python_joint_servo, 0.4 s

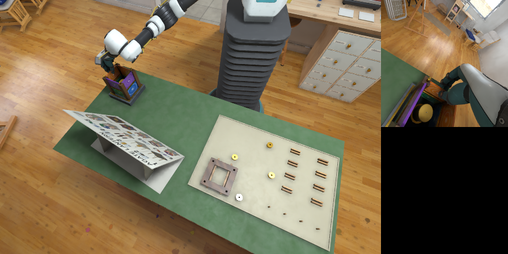R joints 19 57 73 14 -99 90, 350 -716 145, 0 -3 -100, -35 -94 3, 0, tips 15 40 125, 24 55 126, 7 55 125, -10 43 56, -22 42 51. Torso joints 352. Base. Camera 983 -213 823, -46 -9 -88, -12 99 -4
arm.servo_j([0.339, 0.991, 1.271, 0.249, -1.733, 1.578])
arm.gripper.move(0.000)
arm.move_thumb(0.015, 0.040, 0.125)
arm.move_index(0.024, 0.055, 0.126)
arm.move_middle(0.007, 0.055, 0.125)
arm.move_ring(-0.010, 0.043, 0.056)
arm.move_little(-0.022, 0.042, 0.051)
torso.move(0.352)
base.move(0.000, 0.000, 0.000)

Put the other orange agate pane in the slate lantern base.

arm.servo_j([0.341, 0.983, 1.264, 0.241, -1.727, 1.577])
arm.move_thumb(0.016, 0.054, 0.120)
arm.move_index(0.023, 0.048, 0.123)
arm.move_middle(0.005, 0.048, 0.122)
arm.move_little(-0.021, 0.042, 0.051)
